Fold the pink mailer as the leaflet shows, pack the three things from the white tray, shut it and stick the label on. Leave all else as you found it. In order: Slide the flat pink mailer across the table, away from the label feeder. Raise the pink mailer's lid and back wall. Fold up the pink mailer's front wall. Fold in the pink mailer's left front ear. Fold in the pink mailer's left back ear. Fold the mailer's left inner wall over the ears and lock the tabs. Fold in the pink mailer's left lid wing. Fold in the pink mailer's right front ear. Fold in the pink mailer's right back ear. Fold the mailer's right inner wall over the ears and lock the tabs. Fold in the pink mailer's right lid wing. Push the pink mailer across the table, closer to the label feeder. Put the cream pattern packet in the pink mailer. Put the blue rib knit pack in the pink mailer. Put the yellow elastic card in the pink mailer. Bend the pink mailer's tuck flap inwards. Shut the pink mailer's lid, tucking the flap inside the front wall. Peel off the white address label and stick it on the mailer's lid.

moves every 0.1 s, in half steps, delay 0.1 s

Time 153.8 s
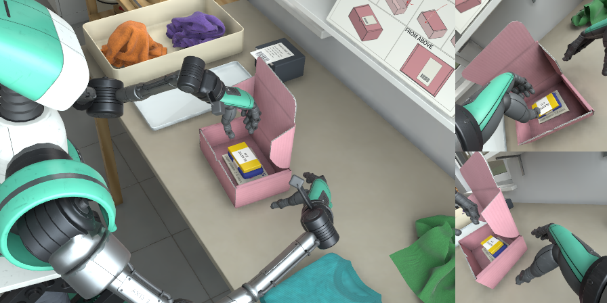C544 R539752476448562559571494570096t515488623i521605624m504606626r488607622l472605602e483733376 L510731506508600501409507460033t515478625i521430625m504429625r487429622l472427610e423732534

R474516557497494512500 L521404484499500487500t500498500i500501500m500501500
R477508540 L540410486496502491500i500499500
R488498521 L559416490495502494500e557436491
R494500507 L572424493496502495500e553422500
L581430498497500495500e545408507
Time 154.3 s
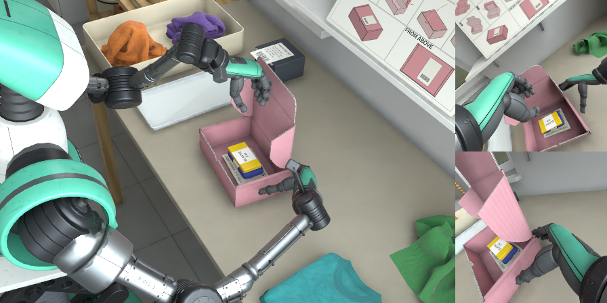C544 R533757488440558555569502573096t515488623i521605624m504606626r488607622l472605602e484734386 L516709502517598498409515460029t515476624i521432625m504431625r487430622l472428610e436720532

L583438499496500495500e537404509
L571450500496500495500e528416507
L554466501e518440500
L532496503e505476502
L512522501
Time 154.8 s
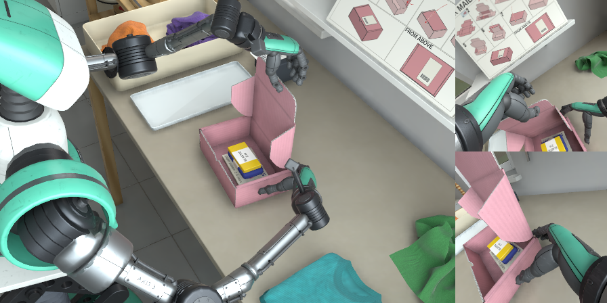C544 R533757489440558555569502573096t515488623i521605624m504606626r488607622l472605602e484734386 L535693501520598495410517460030t515476625i521431625m504431625r487430622l472428610e446699533

L501526502
hold
hold
hold
R491500500 L500518500
